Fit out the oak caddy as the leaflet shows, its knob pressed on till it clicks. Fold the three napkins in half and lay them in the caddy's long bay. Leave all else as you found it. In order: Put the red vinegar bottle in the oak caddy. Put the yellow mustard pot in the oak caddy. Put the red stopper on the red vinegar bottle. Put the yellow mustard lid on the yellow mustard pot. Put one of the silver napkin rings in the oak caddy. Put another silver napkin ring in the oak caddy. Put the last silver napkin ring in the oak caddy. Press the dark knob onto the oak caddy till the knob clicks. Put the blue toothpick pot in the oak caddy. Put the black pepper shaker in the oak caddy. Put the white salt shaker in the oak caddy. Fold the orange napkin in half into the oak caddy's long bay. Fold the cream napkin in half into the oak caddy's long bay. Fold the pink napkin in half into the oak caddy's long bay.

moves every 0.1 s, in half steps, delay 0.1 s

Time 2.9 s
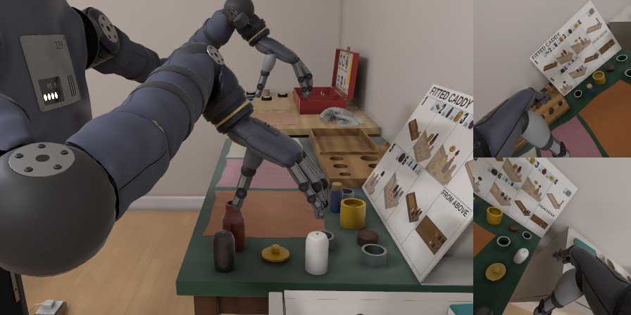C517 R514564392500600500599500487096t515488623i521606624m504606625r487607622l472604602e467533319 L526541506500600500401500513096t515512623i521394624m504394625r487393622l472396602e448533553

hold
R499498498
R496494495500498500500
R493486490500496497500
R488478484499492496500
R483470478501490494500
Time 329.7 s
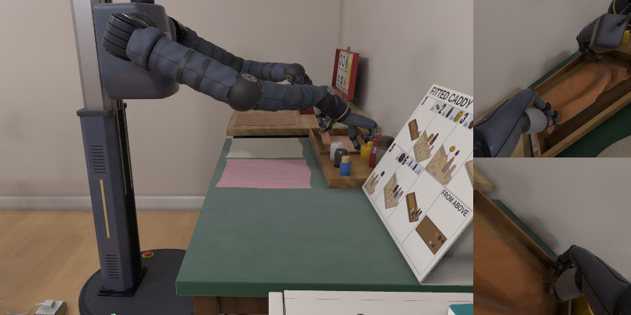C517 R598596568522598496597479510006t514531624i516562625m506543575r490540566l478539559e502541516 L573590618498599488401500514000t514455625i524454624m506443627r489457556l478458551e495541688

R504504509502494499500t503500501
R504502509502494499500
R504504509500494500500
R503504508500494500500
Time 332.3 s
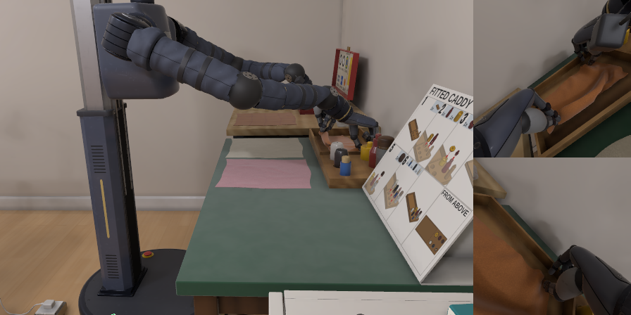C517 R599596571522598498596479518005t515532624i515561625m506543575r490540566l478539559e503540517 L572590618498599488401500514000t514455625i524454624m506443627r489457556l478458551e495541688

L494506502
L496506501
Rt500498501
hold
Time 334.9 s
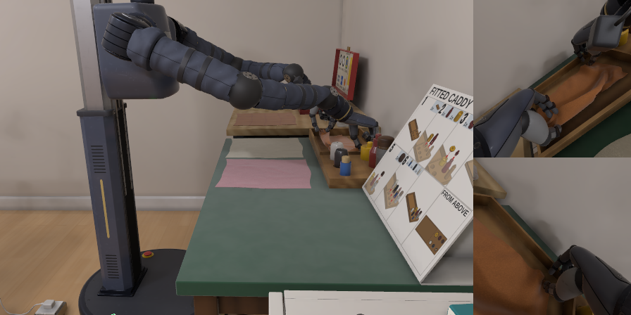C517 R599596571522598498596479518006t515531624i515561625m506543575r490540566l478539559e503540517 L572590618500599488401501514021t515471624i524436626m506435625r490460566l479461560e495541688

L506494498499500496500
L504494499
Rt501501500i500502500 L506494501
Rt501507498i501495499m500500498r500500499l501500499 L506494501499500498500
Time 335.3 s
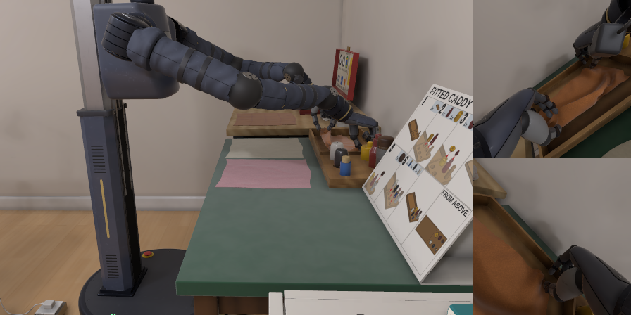C517 R599596571522598498596479518006t515531624i516561625m506544575r490540566l478539559e503540517 L573588618502599487401504514021t515471624i524436626m506435625r490460566l479461560e495541689

Rt502513496i502489497m500500497r500500497l501500497 L506494501
Rt501516495i502486495m500500497 L504496499
Rt499494502i499506502m500500499r499500500l500500499 L503496500502498499500
Rt499491503m500500502r500500502l500500502
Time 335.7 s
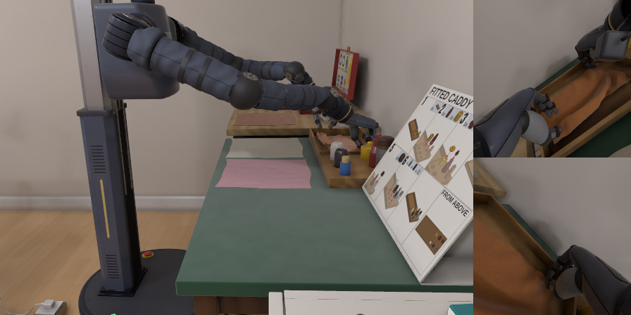C517 R599596571522598498596479518000t516541621i517553623m506544572r490540563l479539557e503541518 L575587618503599487401504514021t515471624i524436626m506435625r490460566l479461560e495541689

Rr500500502 L499498498499500498500
Rt500494502r500500502
Rt500495501l500500501
Rt500495501
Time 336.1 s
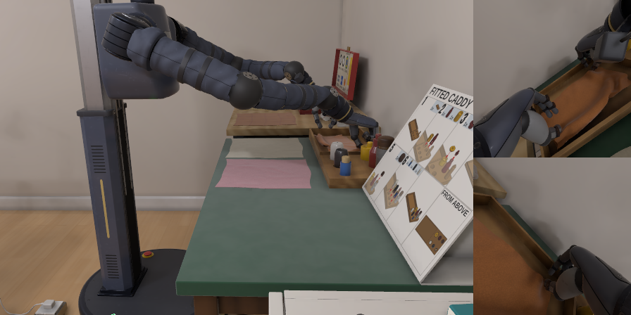C517 R599596571522598498596479518002t515535624i516560625m506544574r490540565l479539559e503540518 L575586618504599487401505514021t515471624i524436626m506435625r490460566l479461560e495541689

Rt500495501
Rt500495501i499503500
Rt500495501
Rt500495501i499504501
Rt500495501i499504501
Ri499504501
Lt500502501i500496501m500501499
Lt499512502i498485502m499511491
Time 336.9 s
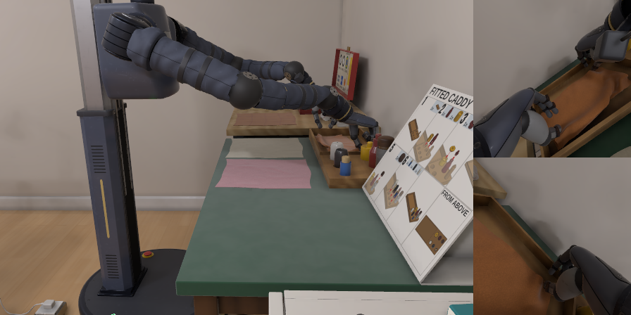C517 R599596571522598499596479518005t515532624i515561625m506544574r490540566l479539559e503540517 L575586618504599487401505513021t515471624i524436626m506435625r490460566l479461560e495541689

Ri499504501 Lt499527502i496471501m499521473
Lt500535499i493466498m500518463
Lt501529497i495474496m501507463
Li495487496m501501477
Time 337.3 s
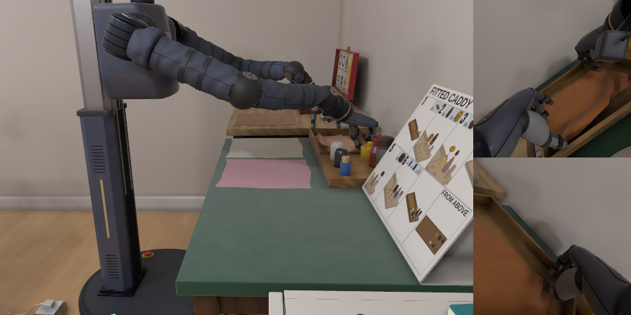C517 R599596571522598499596479518005t515532624i515561626m506544574r490540566l479539559e503540517 L575586618504599487401505513057t515501626i519402626m505457592r490460566l479461560e495541689

Rt501495501
Ri499504500 Lm500501496
hold
Rt501496501 Lt500501500
R502504499 L503500500t500488501i500515502
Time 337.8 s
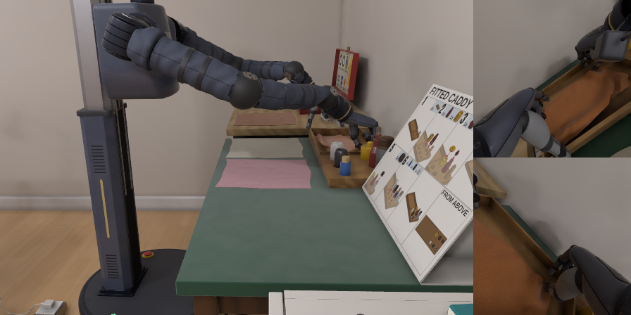C517 R599595571522598499596479518006t515531624i515561625m506544574r490540566l479539559e503540517 L575586618504599487401505513071t515512623i515395623m506457575r490460566l479461560e495541689

Lt500484501i500519502
L506498501502500499500t500486501i500516501
Ri499505501 L509496498500498497500i500512500
L512494499500498497500i500512500
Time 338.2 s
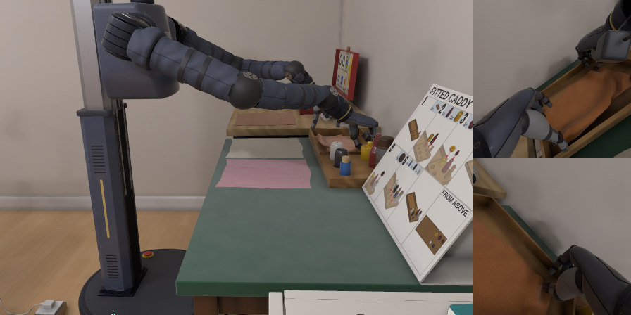C517 R599595571522598498596479518006t515531625i515561625m506544574r490540566l479539559e503540517 L575586618504599487401506513047t515496627i515413625m506457575r490460566l479461560e495541688

L514494499502496496500t500499498i500512500
Rt501498500 L518494501501496494500t500492499i500512500
L523494501501496494500t500489500i500512500
Ri499505501 L524496502502496493500t500489500i500512500
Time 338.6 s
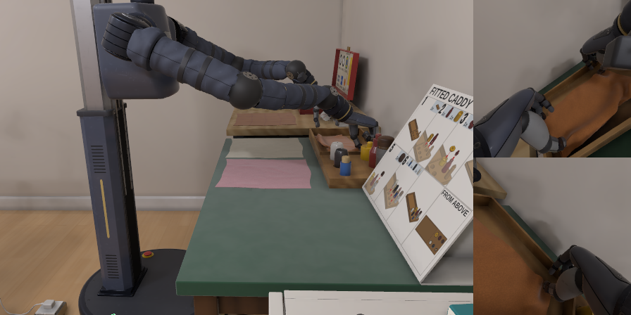C517 R599595571522598498596479518006t515531624i515561625m506544574r490540566l479539559e503540517 L579585618508599488401509511034t515491624i515428625m506457574r490460566l479461560e496541687

Rt500498501 L524500502t500489500i500505500
Rt500499501 L524504505502498496500t500490500i500505500
L525506507501498494500t500489500
L524506505501496494500t500489500
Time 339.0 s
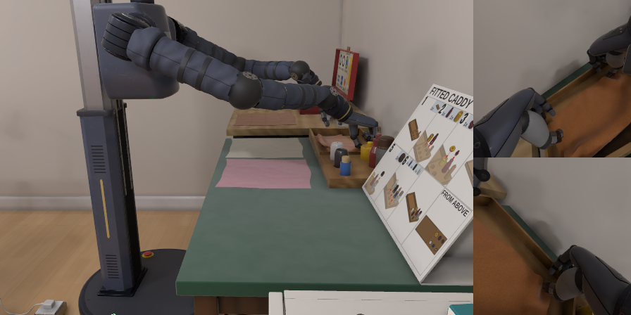C517 R599595571522598499596479518007t515531625i515562625m506544574r490540566l479539559e503540517 L584584619512599490401513509017t515478625i515437626m506457574r490460566l479461560e498541685

Rt500499500 L524506505501496494500t500496499i501506498
Ri499504501 L524506505501498494500t501484495i503518493m500500497r500500498l500500498
L524506505502498496500t500498500i500501500m500499500r500499500l500499500
L524506505502498496500t501489498i501507498m500500499r500500499l500500499
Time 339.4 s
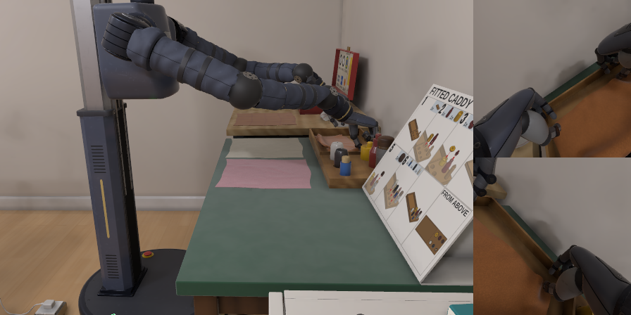C517 R599595571522598499596479518007t515531625i515562626m506544574r490540566l479539559e503540517 L589586620516598490402516507000t516465622i517449622m506457573r490460565l479461559e499542683

L524508505501498494500t502483494i503513494m500500497r500500497l500500498
Rt499500500 L524510505501498494500t499502500i499496501m500500501r500500501l500500501
Ri499503500 L521514505502498496500t499507502i498489503l500500501
L518518501500498497500m500500502r500500502
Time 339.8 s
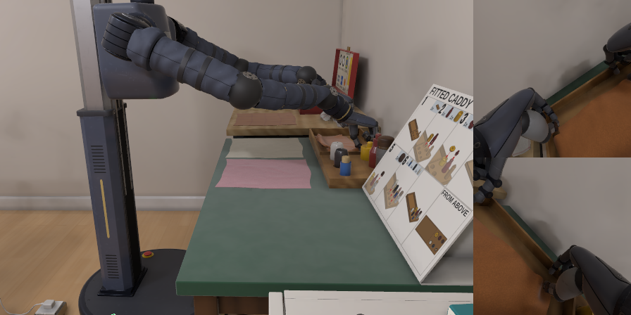C517 R599595571522598498596479518007t515531625i515562626m506544574r490540566l479539559e503540517 L594587621519598492402520506000t516462622i517448623m506456573r490460565l479461559e500543681

L514522499m500500501e506500491
L510522500
Rt500501500 L509518498
L507518500
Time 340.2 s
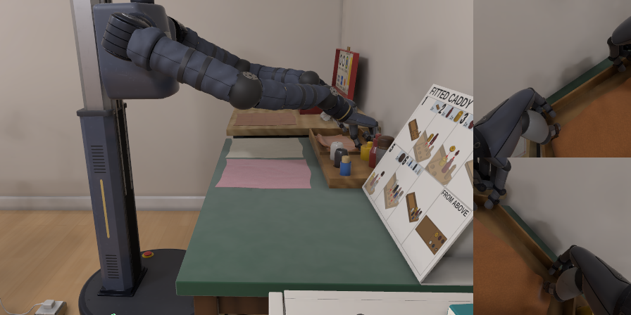C517 R599595571522597499596478518006t515531625i515562625m506544574r490540566l479539559e503540517 L597591622520598492402520505005t515468624i516440625m506456575r490460566l479461559e501543678

L504514499
L503512500
L503508500
hold
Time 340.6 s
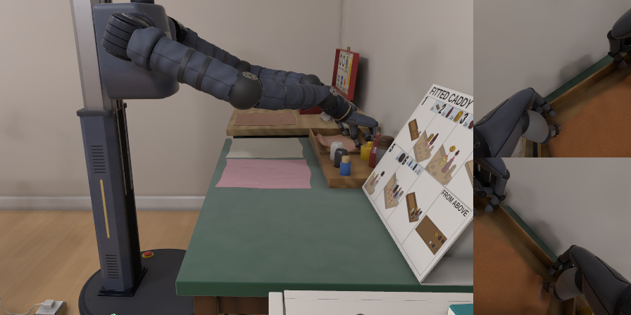C517 R599595571522597499596478518005t515532624i515562625m506544574r490540566l479539559e503540517 L597594621520598492402521505005t515468624i516440625m506456575r490460566l479461559e501544677

hold
Rt501500500 L502500499
hold
hold
Rt500499500
Rt500499500
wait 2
L502504499
Ri499503501 L503508500
L503512500
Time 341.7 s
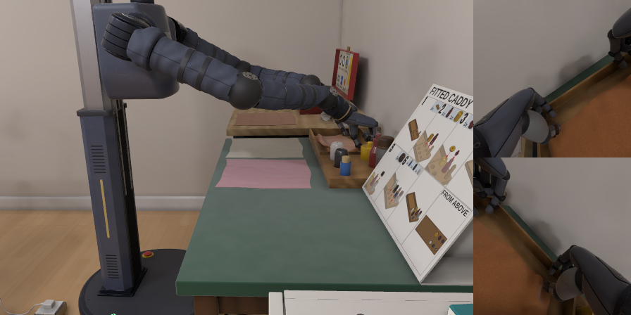C517 R599595571522597499596478518006t515532624i515562625m506544574r490540566l479539559e503540517 L598594621520598492402521505005t515468624i516440625m506456575r490460566l479461559e501545677

L503510500
L502506499
hold
hold
L502504499
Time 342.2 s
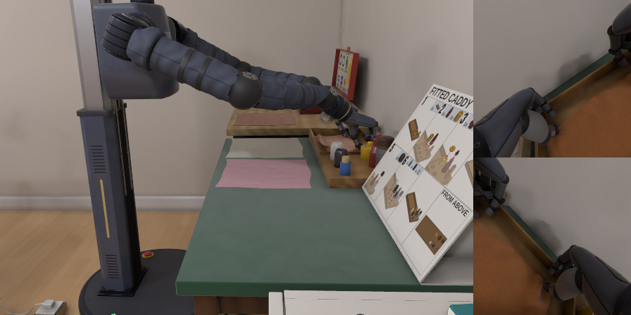C517 R599595571522597499596478518006t515532624i515562626m506544574r490540566l479539559e503540517 L598596621520598492402521505005t515467624i516440625m506456575r490460566l479461559e501545676

Lt500500501
Ri500502500
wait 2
Rt499500500
Ri499502500 L501506502
L501504502
L501504504t500502500
L502504506
L502504509
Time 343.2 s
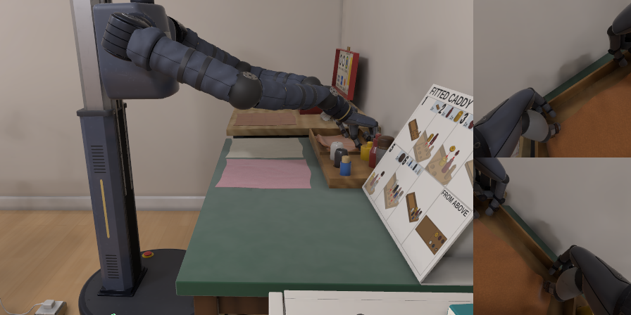C517 R599595571522598499596478518005t515532624i515561625m506544574r490540566l479539559e503540517 L598596622520598492402521505004t515466625i516440625m506456575r490460566l479461559e501545676

L502504509
Rt500499500 L502504509
L502506509
L500506510t499503500
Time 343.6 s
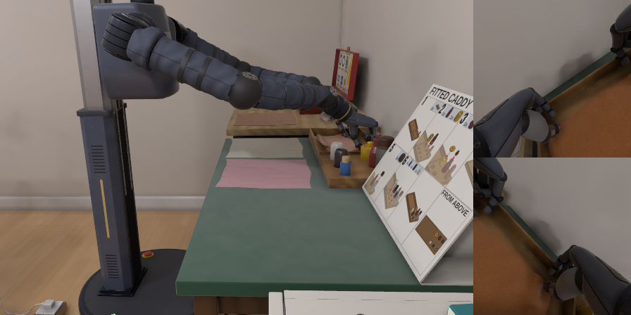C517 R599595571522598499596478518005t515532624i515561625m506544574r490540566l479539559e503540517 L598596623520598492402521505004t516467624i516440625m506456575r490460566l479461559e501545677

Rt501500500 L500506510
L500504510
Ri499503501 L502504509t498504501
L502504509
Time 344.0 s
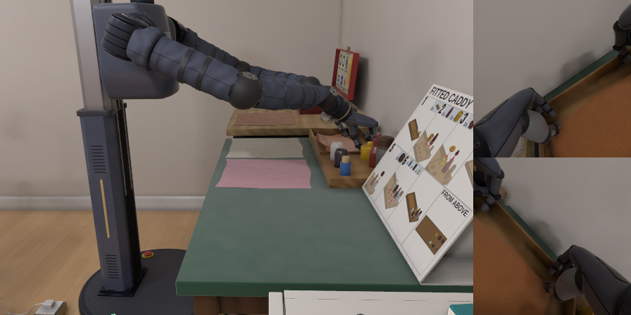C517 R599596571522598499596478518005t515532624i515561625m506544574r490540566l479539559e503540517 L598596625520598492402521505004t516467624i516440625m506456575r490460566l479461559e500545678

Rt500499501
L501506504
Lt498502501
hold
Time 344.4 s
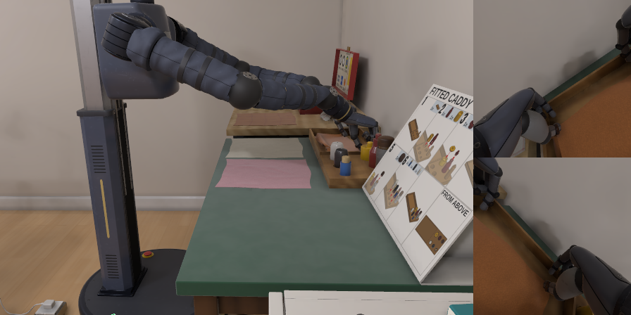C517 R599595571522598499596479518005t515533625i515562626m506544574r490540566l479539559e503540517 L598596626520598492402521505005t516468624i516440625m506456575r490460566l479461559e500545679

hold
Ri500502500 Lt497503501
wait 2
R502502499t499498500i499502500 L501504502
R500500500 L501502502
R500494500 L500496503
R497486500 L498490501
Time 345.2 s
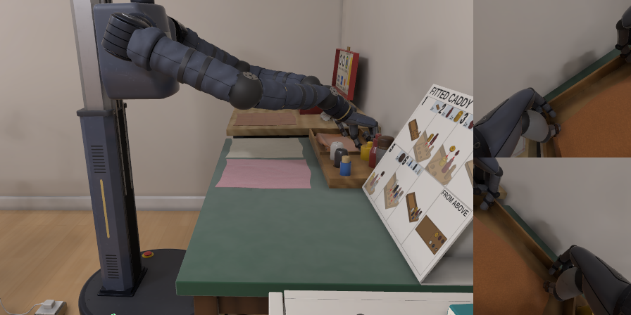C517 R599595571522598498596479518006t515532625i515562625m506544574r490540566l479539559e503540517 L598596626520598492402520505005t515468625i516440625m506456575r490460566l479461559e500545679

R493478500 L497482500t499501499
R488474501503502500500t500501500i500499500 L493474498t501498499
R486472501504504502500 L490470497t502498499
R482470503502506503500 L487468500500500503500t502498500
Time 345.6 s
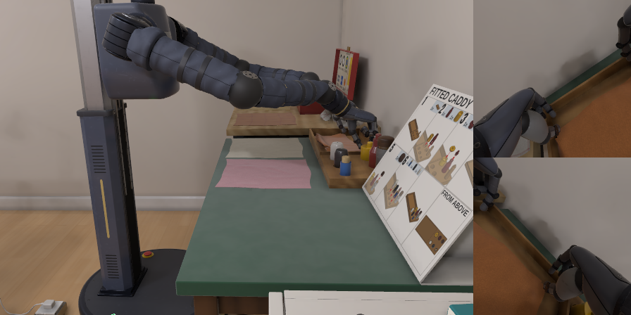C517 R597591571522598499596479517007t515531625i515563626m506544574r490540566l479539559e503540515 L597591625520598492402521505006t513469624i516440625m506456575r490460566l479461559e500544680

R482468503502506503500i500499500 L484468499
R482468503504506505500 L485468496498502504500
R484472502504506505500 L486472498
R486476501502504503500 L489474498500500503500
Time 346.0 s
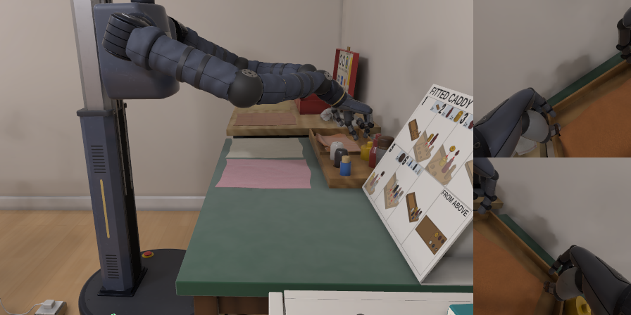C517 R593584572519598501598481512006t515532625i515562626m506544574r490540566l479539559e503538512 L594585625518598491402518505005t515467625i516440625m506456575r490460566l479461559e499541683

R488480501501502502500 L490480497
R491484502501502502500 L493484498
R494490502501502502500 L496492501
R496494501501502502500 L498494501
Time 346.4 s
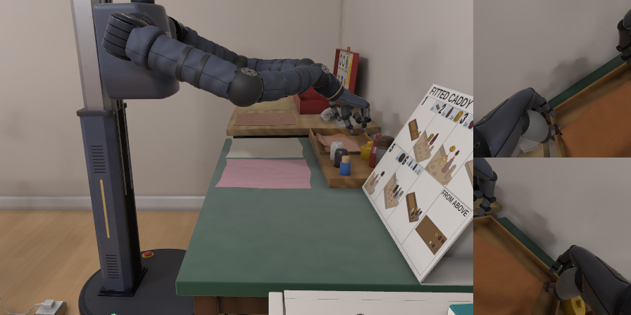C517 R591580572518598501598482509005t515532625i515562626m506544574r490540566l479539559e503537510 L592581625517598491402518505005t515467625i516440625m506456575r490460566l479461559e499540684

hold
hold
hold
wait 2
R500500503
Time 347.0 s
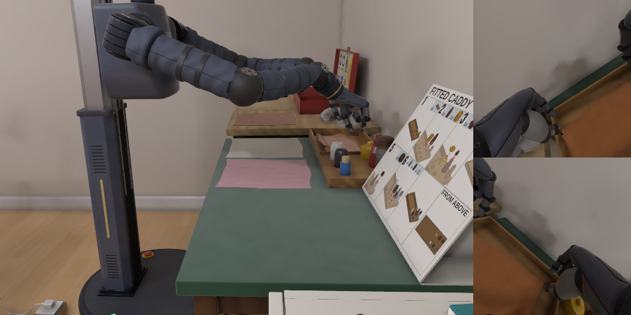C517 R590580572517599502598483509005t515532625i515562626m506544574r490540566l479539559e503537510 L592580625517598491402518505005t515467625i516440625m506456575r490460566l479461559e499539684

hold
hold
hold
R496500501t500492500i500508500 L494500499t500509500i499491500
R491500502t500484500i500516500 L490500500500500503500t500517500i499482500
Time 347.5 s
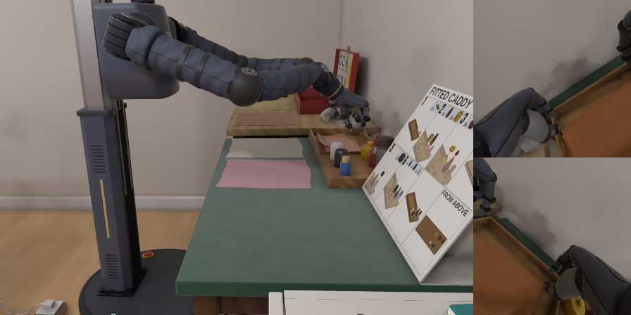C517 R590580573517599502598483509006t515532625i515562626m506544574r490540566l479539559e503537510 L592580625517598491402518505005t515468625i516439625m506456575r490460566l479461559e499539684

R482500503501502502500t500483500i500517500e497498490 L481498501t500518500i500482500
R474498505 L472498503i500488500
R464498505502502503500 L462498503500500503500
R452500506502504503500i500502500 L455496503e481492529
